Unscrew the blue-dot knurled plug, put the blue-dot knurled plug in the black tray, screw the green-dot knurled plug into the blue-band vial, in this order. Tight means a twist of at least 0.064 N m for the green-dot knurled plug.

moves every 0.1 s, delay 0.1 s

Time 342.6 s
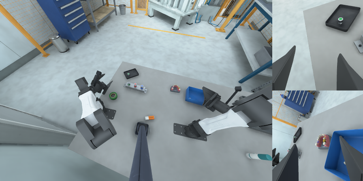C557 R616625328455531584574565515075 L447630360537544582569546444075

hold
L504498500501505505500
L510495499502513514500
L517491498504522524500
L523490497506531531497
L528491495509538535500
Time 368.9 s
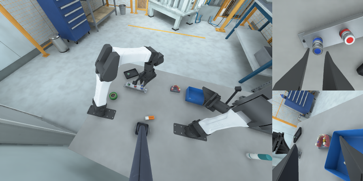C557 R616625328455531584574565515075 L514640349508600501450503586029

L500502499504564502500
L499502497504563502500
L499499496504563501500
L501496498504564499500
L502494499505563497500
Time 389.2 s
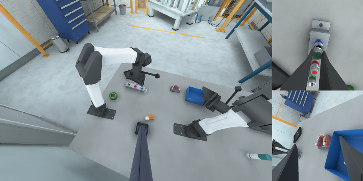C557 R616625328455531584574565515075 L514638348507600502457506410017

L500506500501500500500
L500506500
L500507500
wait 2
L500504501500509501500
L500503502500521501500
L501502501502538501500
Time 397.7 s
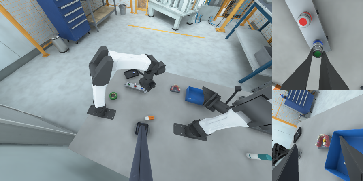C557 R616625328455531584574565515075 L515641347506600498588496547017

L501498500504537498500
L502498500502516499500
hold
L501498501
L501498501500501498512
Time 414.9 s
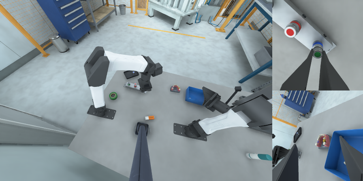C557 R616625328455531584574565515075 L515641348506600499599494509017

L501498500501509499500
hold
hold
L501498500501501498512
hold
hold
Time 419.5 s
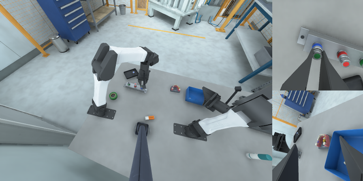C557 R616625328455531584574565515075 L513642347505600500406505535016

L505497505505560498500
L506497504504559499500
L507497503504560498500
L507497502504560498500
L506497502505561497500
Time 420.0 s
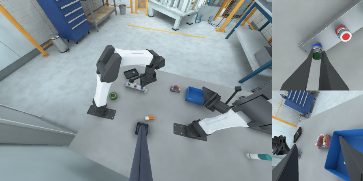C557 R616625328455531584574565515075 L513642348505600499482502598016

L506497501504560497500
L506497500504561497500
L505497499504560497500
L505497499504560496500
L504497498503557497500
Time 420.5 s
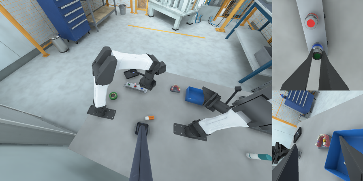C557 R616625328455531584574565515075 L514642348504600500575497566016

L503497498503549498500
L502498497502535498500
L502498497501519498500
hold
hold
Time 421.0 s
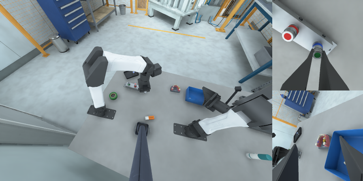C557 R616625328455531584574565515075 L515642348506600500600494504016

L502498498499504499517
hold
L502498499
hold
L501496499
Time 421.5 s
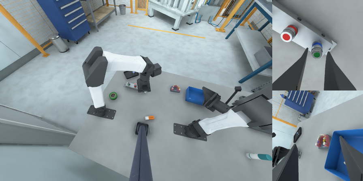C557 R616625328455531584574565515075 L515642348506600500600494502033

L500487500500499499500
L499476501501497499504
L497463504503494496500
L492456508505491492505
L487459511507488490500
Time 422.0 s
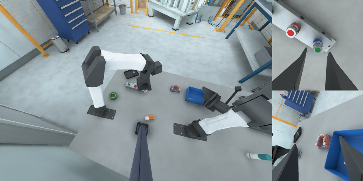C557 R616625328455531584574565515075 L514636348506600501600494505037

L482466515508485489504
L477476515509484490500
L475484515509484490505
L474489516509484489500
L472490519509484488504
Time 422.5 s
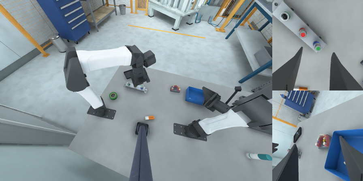C557 R616625328455531584574565515075 L506622354521596516594476525051

L468491521509485489500
L467491522508487490505
L469493520506491493500
L475495516504495496500
L485498510
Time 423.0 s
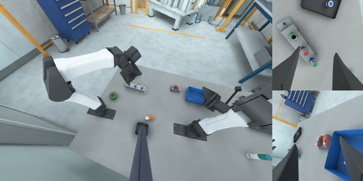C557 R616625328455531584574565515075 L491617363530589534581458541060

L494499504
hold
hold
hold
hold
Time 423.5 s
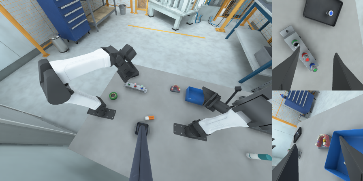C557 R616625328455531584574565515075 L487617366530589535580457542060

hold
hold
hold
hold
hold
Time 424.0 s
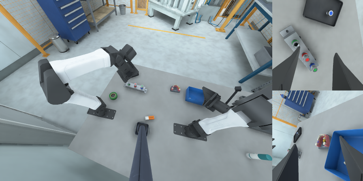C557 R616625328455531584574565515075 L487617366530589535580457542060

done
